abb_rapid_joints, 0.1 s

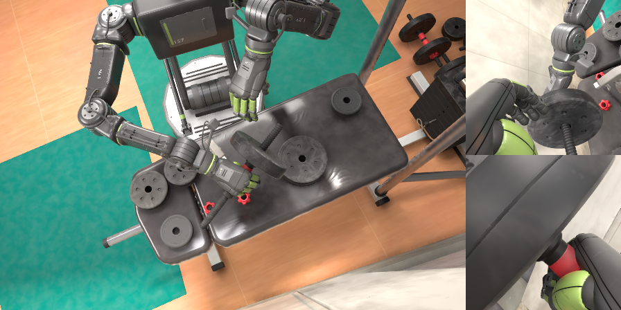R joints 91 22 -85 76 86 -29 25, 636 75 235, 13 53 -84, 76 49 43, 0, tips 12 59 113, 21 40 68, 6 38 68, -9 32 66, -18 31 64. L joints 113 24 -55 76 87 -103 -9, 505 117 456, 21 21 -95, -52 85 7, 55, tips 15 -12 124, 21 -82 125, 4 -82 125, -13 -83 121, -28 -84 109. Torso joints 215. Base. Camera 901 38 1268, -33 -1 -95, 26 96 -10
T_ROB_R: MoveAbsJ [91.2,22.4,-84.8,76.2,86.1,-29.3,25.2], vmax, fine, tool0;
T_ROB_R: g_MoveTo 0.0;
T_ROB_R: Set_thumb [11.7,59.3,112.9];
T_ROB_R: Set_index [20.9,39.7,68.1];
T_ROB_R: Set_middle [5.6,37.9,67.8];
T_ROB_R: Set_ring [-8.7,32.1,65.9];
T_ROB_R: Set_little [-18.3,30.5,64.3];
T_ROB_L: MoveAbsJ [113.3,24.0,-55.1,76.0,87.1,-103.5,-8.9], vmax, fine, tool0;
T_ROB_L: g_MoveTo 54.8;
T_ROB_L: Set_thumb [15.2,-12.0,124.3];
T_ROB_L: Set_index [20.8,-81.8,125.1];
T_ROB_L: Set_middle [3.9,-81.9,125.2];
T_ROB_L: Set_ring [-12.9,-82.5,121.2];
T_ROB_L: Set_little [-27.7,-84.2,108.9];
Set_torso [215.0];
Set_base [0.0,0.0,0.0];

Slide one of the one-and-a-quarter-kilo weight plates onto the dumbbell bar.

T_ROB_R: MoveAbsJ [90.3,22.8,-83.5,76.1,88.4,-28.7,29.5], vmax, fine, tool0;
T_ROB_R: Set_thumb [11.6,87.1,91.8];
T_ROB_R: Set_index [22.1,40.4,60.0];
T_ROB_R: Set_middle [6.5,39.5,59.6];
T_ROB_R: Set_ring [-9.3,33.3,62.1];
T_ROB_R: Set_little [-15.1,31.7,57.5];
T_ROB_L: MoveAbsJ [112.6,33.8,-54.2,86.8,90.2,-103.6,0.3], vmax, fine, tool0;
T_ROB_L: g_MoveTo 54.5;
T_ROB_L: Set_thumb [15.3,-11.9,124.3];
T_ROB_L: Set_index [20.8,-81.7,124.9];
T_ROB_L: Set_middle [3.9,-82.0,125.5];
T_ROB_L: Set_ring [-12.8,-82.7,121.2];
Set_base [-0.2,0.0,0.0];
